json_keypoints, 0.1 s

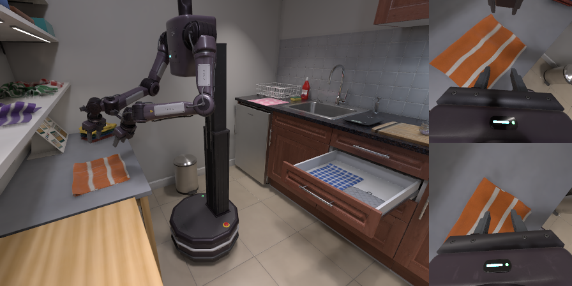R 590 -128 947, 21 -33 -92, -77 -64 5, 45. L 476 5 948, 37 -51 -78, -77 -64 5, 45. Base. Camera 521 1123 1356, -45 -81 -39, -87 49 -2
{"right": {"points": [564.1, -88.1, 1057.7, 614.8, -107.1, 945.8, 564.8, -148.9, 949.2]}, "left": {"points": [431.6, 66.6, 1041.0, 450.7, -15.4, 949.5, 501.0, 26.2, 946.1]}, "base": [0.0, 0.0, 0.000]}

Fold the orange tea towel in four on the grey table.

{"right": {"points": [564.3, -88.7, 1057.7, 615.0, -107.5, 945.7, 565.0, -149.3, 949.1]}, "left": {"points": [431.8, 66.0, 1041.0, 450.6, -16.0, 949.4, 501.4, 25.9, 946.0]}, "base": [4.1, -14.9, 0.043]}
